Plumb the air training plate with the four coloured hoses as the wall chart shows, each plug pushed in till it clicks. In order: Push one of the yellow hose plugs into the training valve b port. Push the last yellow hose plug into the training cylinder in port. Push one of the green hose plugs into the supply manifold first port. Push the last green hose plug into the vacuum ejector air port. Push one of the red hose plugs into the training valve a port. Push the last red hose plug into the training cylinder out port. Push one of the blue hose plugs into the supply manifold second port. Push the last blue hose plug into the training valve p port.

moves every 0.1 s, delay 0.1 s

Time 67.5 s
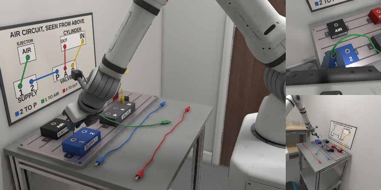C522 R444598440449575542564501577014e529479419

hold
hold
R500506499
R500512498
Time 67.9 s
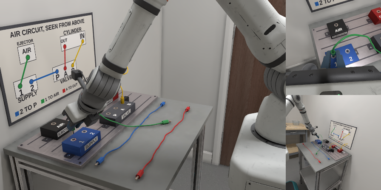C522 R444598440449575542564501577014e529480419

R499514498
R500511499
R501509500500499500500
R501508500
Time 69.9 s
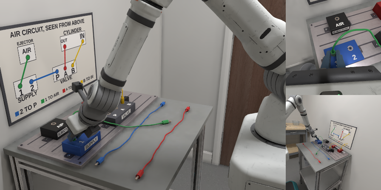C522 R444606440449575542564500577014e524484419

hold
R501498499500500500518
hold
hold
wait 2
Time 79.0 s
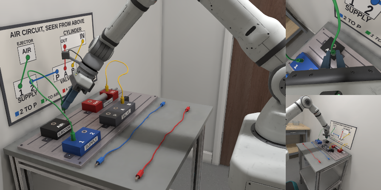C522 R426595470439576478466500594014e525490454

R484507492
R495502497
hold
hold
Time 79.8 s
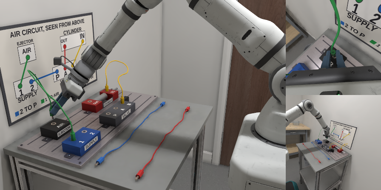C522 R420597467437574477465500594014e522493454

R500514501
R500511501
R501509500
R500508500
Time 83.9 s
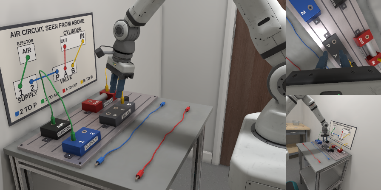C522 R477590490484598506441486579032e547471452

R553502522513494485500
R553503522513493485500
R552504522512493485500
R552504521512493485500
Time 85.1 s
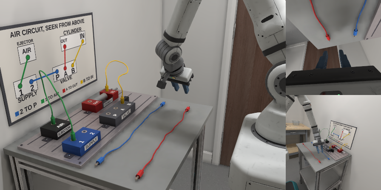C522 R540599516531576557415496552032e553470457

R512531506509495490500
R504528502505497495500
R502517500503499498500
R501506500
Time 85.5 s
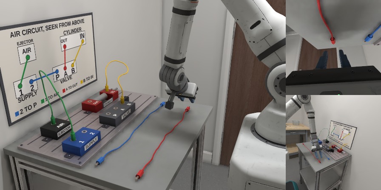C522 R543610517535567565412500548032e541480464

R500501500
hold
hold
hold
R500508501499497500500
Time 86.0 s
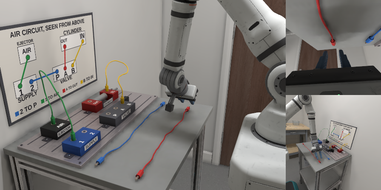C522 R543610517536567565412500548032e541481465

R500516501499494500500
R501518502500494500500
R501515501500495500500
R500512500500497500500
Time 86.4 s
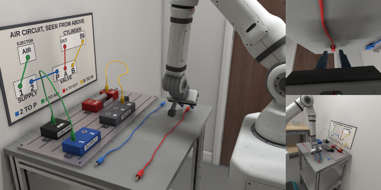C522 R543616518531567568409500541032e538485468

R500510500
R500506500
R500502500
hold
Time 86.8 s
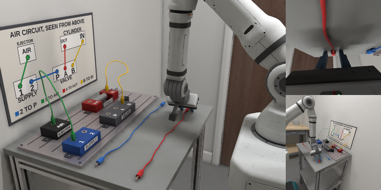C522 R543619518530567568409500540032e536488470

hold
R500502500499500500468
hold
hold
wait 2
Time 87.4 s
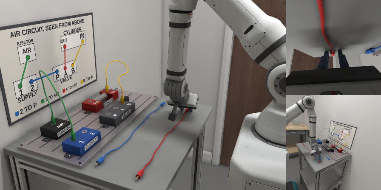C522 R542619518529567568408499540017e536488469

hold
R503502499500500499500
hold
hold
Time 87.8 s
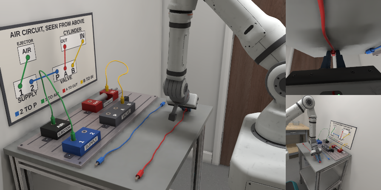C522 R543619518529566569408499540014e536488469

hold
R499487498498501501500
R496473497497503502500
R492466496495505507500
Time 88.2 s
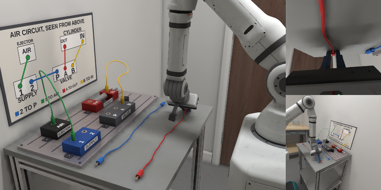C522 R542615518529568568409499541014e540483466

R490470496493508512500
R488474496491510515500
R486477495491511515500
R485480494491510514500
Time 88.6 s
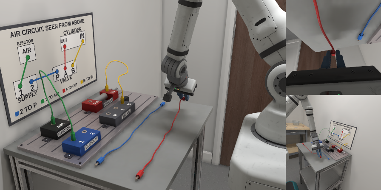C522 R538603516524579557415488552014e553470458

R483483493491510514500
R481485493491510515500
R479486492491510515500
R478488491491510515500
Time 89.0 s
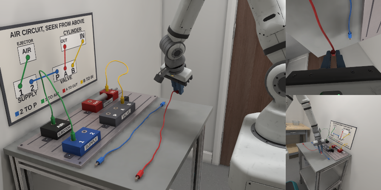C522 R530596513513589543427479565014e561465454

R476490490491510515500
R474492490491510515500
R473494489491510515500
R472495489491510514500
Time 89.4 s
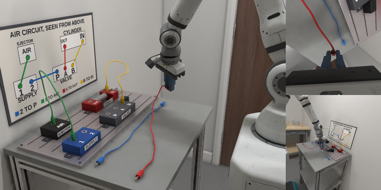C522 R520592509499595531443474578014e564463452

R472495488491510515500
R472495488491510515500
R472495489491510515500
R472496490491510515500
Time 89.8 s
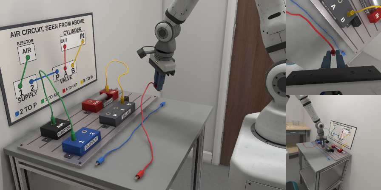C522 R508589504482596520460474588014e565463451

R472497490491510515500
R472499491490510515500
R472500492490510515500
R472502494491510515500
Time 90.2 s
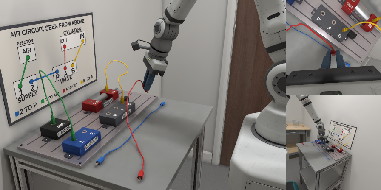C522 R496588500465593511478480596014e563464453

R472504495491510515500
R472506496491510516500
R472508497491510516500
R472510499491510515500
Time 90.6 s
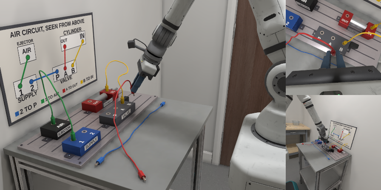C522 R485590499447584506496490599014e558468458

R472512500492509513500
R473513501495506509500
R476513501498503505500
R485508501
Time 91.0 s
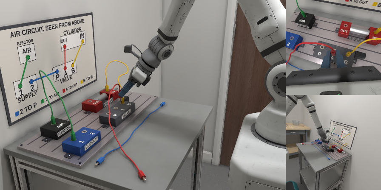C522 R473595499435576505507499600014e550474463

hold
hold
hold
hold
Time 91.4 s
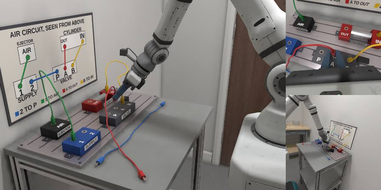C522 R471597499434575505508500600014e549475463

R500507501
R501513502
R500514503
R500511501
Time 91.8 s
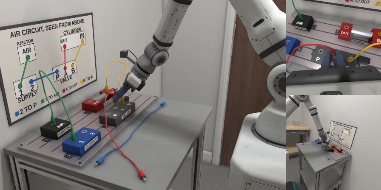C522 R471600500434575505508500600014e546477465

R500509500
R501509499
hold
R500505500
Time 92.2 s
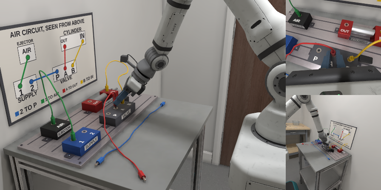C522 R471603500434575506508499600014e545479467

hold
hold
R500506500
R500510500
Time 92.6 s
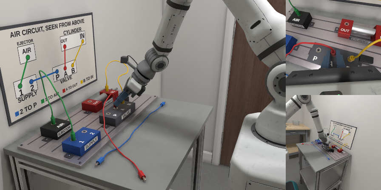C522 R471604500434575505508500600014e545480467

R500513500
R500515500
R500514500
R500509500
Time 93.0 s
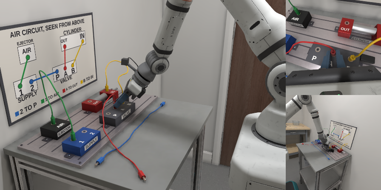C522 R471606500432573505508499600014e544481468

R500504500
R500499500
R500498500
hold
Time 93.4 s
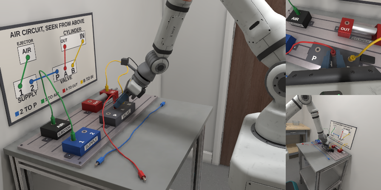C522 R471606500434575505508500600014e544480467

hold
R501498500500501501518
hold
R501498500500500500500
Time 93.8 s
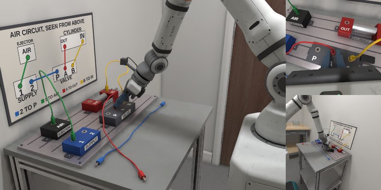C522 R471606500434575506508500600017e544480467

hold
hold
hold
hold
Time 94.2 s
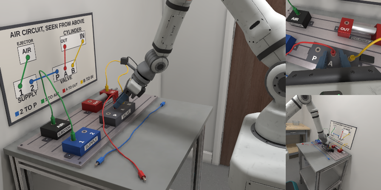C522 R471605500434575506508500600032e544480467

hold
R510493499
R522486498498500500500
R531477497494501498500
R532474496489502496500
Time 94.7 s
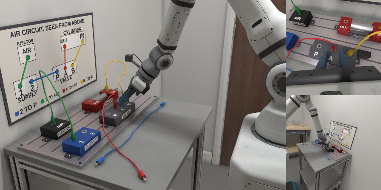C522 R479600499435576503509503600032e551475466

R528476493484503494500
R523481489482504493500
R517487483481504493500
R512492477481504493500
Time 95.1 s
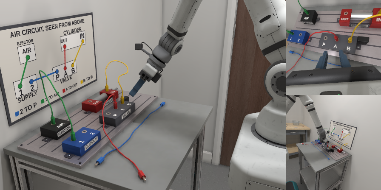C522 R489592495441580488515525596032e560469462

R508497470481504492500
R504500465481504492500
R503502462482504492500
R503503461482504491500
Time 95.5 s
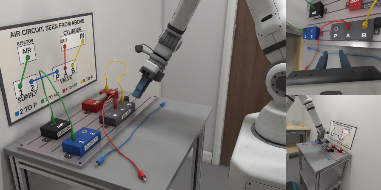C522 R491591481449580470525547584032e559468460

R504502460483504490500
R504502459484504489500
R504502459486505487500
R503503459487505486500
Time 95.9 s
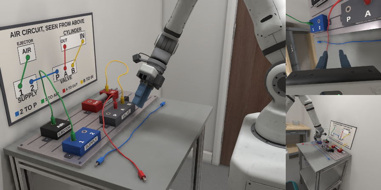C522 R493593464459579455539560570032e556469457

R503502459488505485500
R504502459490505484500
R504502460492505482500
R504502461493505482500
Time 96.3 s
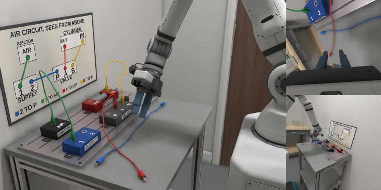C522 R494594447474580446558558557032e552469452

R503503462494504481500
R504503463495504481500
R503502464496503481500
R503502465496503481500
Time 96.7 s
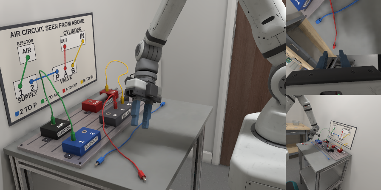C522 R495595431492580441575544550032e546470445

R503502465496503481500
R503503466496504480500
R503507470496504480500
R502512475496503481500
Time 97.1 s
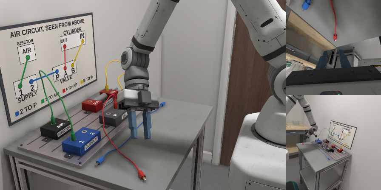C522 R496597417512576437587523543032e538474440

R501518481496503481500
R501522486496503482500
R501526493497503487500
R501525497498502492500
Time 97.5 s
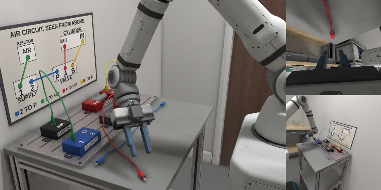C522 R497606410527568432592503539032e525485440

R501515499
R500505500
R500500500
hold
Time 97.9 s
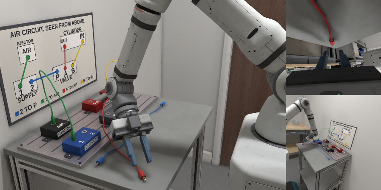C522 R497610410528567431592500538032e522488441

hold
hold
R499508499
R498516499
R498517499
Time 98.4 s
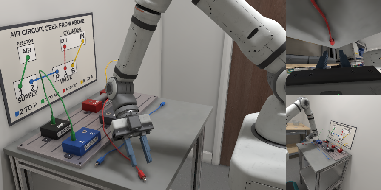C522 R497612410528567431592500538032e520491441

R499514500
R500512500
R500511500
R500507500
